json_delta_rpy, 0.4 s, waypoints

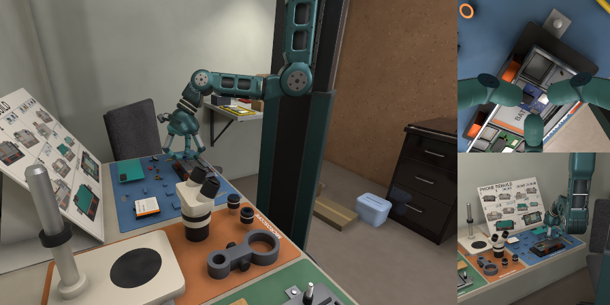R 231 -251 849, -5 -1 -100, -88 48 4, 26, tips 0 -20 135, 19 11 136, -19 11 136. Base. Camera 769 213 1160, -80 -46 -38, -50 86 2

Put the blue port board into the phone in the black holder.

{"arm": {"position": {"x": -30.0, "y": -8.1, "z": -4.0}, "rotation": {"roll": 0.0, "pitch": 0.6, "yaw": 0.1}, "grip": 0.08, "thumb": {"thumb_x": 0.0, "thumb_y": 0.1, "thumb_z": -0.5}, "index": {"index_x": -3.0, "index_y": -2.0, "index_z": -1.6}, "middle": {"middle_x": 2.9, "middle_y": -2.0, "middle_z": -1.5}}, "base": {"forward": 0.2, "left": 0.0, "turn_left": -0.1}}
